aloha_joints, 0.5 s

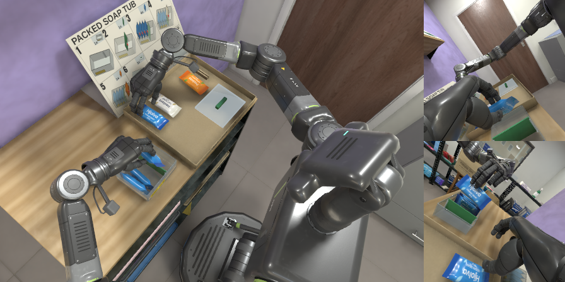R joints 82 48 -70 75 123 -69 -60, 554 -194 956, 4 25 -97, 17 95 25, 56, tips 15 12 125, 23 82 125, 6 82 125, -10 40 64, -22 39 59. L joints 73 27 -61 83 130 -68 -59, 450 -29 993, -23 -51 -83, 18 81 -55, 17, tips 15 -29 124, 24 -61 126, 6 -62 125, -10 -42 56, -22 -42 51. Torso joints 251. Base. Camera 232 237 1733, 9 -47 -88, -90 -42 13
[1.267, 0.476, -1.066, 1.445, 2.268, -1.192, -1.026, 0.18, 0.015, -0.029, 0.124, 0.024, -0.061, 0.126, 0.006, -0.062, 0.125, -0.010, -0.042, 0.056, -0.022, -0.042, 0.051, 1.428, 0.838, -1.228, 1.317, 2.139, -1.197, -1.054, 0.58, 0.015, 0.012, 0.125, 0.023, 0.082, 0.125, 0.006, 0.082, 0.125, -0.010, 0.040, 0.064, -0.022, 0.039, 0.059, 0.251, 0.000, 0.000, 0.000]

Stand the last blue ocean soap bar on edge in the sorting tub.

[1.497, 0.445, -1.255, 1.487, 2.064, -1.236, -0.756, 0.02, 0.017, -0.046, 0.119, 0.023, -0.052, 0.123, 0.006, -0.055, 0.122, -0.010, -0.042, 0.056, -0.022, -0.042, 0.051, 1.414, 0.733, -1.275, 1.078, 2.039, -1.281, -1.188, 0.58, 0.015, 0.011, 0.125, 0.023, 0.083, 0.125, 0.006, 0.082, 0.125, -0.010, 0.040, 0.066, -0.022, 0.039, 0.060, 0.252, 0.000, 0.000, 0.000]
